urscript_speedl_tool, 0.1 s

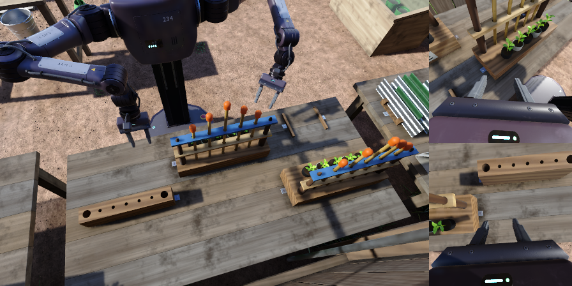R -281 846 458, 9 94 -33, -97 0 -26, 53. L 231 881 680, -34 74 -59, -87 0 50, 60. Base. Camera 1780, 1 88 47, 100 -1 0

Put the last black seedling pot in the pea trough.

speedl(in_tool([0.000, 0.000, 0.000, 0.00, 0.00, 0.00]), a=5) # right
rq_move(133) # right
speedl(in_tool([-0.071, -0.013, -0.072, 0.00, 0.00, 0.00]), a=5) # left
rq_move(116) # left
set_base([0.000, 0.000, 0.00])
